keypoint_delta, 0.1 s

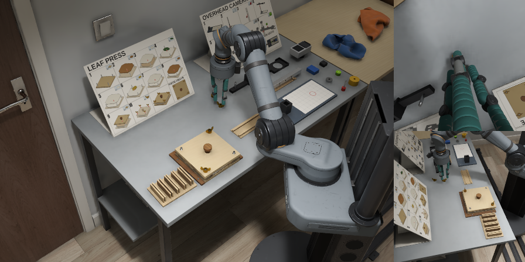R 111 1209 1398, 1 100 0, -58 0 -81, 31. Base. Camera 2057, 1 71 71, 100 -1 0

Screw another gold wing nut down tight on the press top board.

R501501499499500503499500503 B500500500
